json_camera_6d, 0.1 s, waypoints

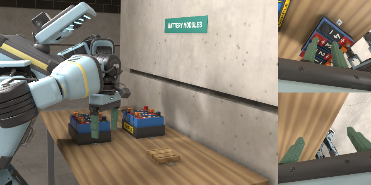R -109 120 1015, -3 98 17, -46 14 -88, 98. L -166 27 1488, -3 98 18, -68 11 -73, 31. Base. Camera 495, 3 -98 -17
{"right": {"position": [-0.109, 0.120, 1.015], "rotation": [0.885, 0.111, -0.451, -0.463, 0.138, -0.875], "gripper": 0.098}, "left": {"position": [-0.166, 0.027, 1.488], "rotation": [0.735, 0.138, -0.664, -0.677, 0.112, -0.727], "gripper": 0.031}, "base": [0.000, 0.000, 0.000]}

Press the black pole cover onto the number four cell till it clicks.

{"right": {"position": [-0.109, 0.120, 1.015], "rotation": [0.883, 0.116, -0.454, -0.467, 0.144, -0.872], "gripper": 0.110}, "left": {"position": [-0.170, -0.004, 1.494], "rotation": [0.950, 0.080, -0.303, -0.312, 0.159, -0.937], "gripper": 0.071}, "base": [0.000, 0.000, 0.000]}
